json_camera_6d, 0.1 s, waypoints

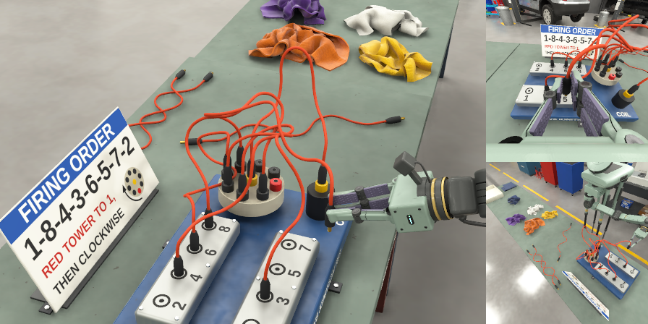R 156 76 1075, -86 14 50, 34 -58 74, 14. Base. Camera 911, 0 -82 -57
{"arm": {"position": [0.156, 0.076, 1.075], "rotation": [-0.388, -0.805, -0.448, 0.340, -0.577, 0.743], "gripper": 0.014}, "base": [0.000, 0.000, 0.000]}

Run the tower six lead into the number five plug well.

{"arm": {"position": [0.136, 0.128, 1.123], "rotation": [-0.389, -0.805, -0.449, 0.342, -0.578, 0.741], "gripper": 0.000}, "base": [-0.001, 0.000, 0.000]}
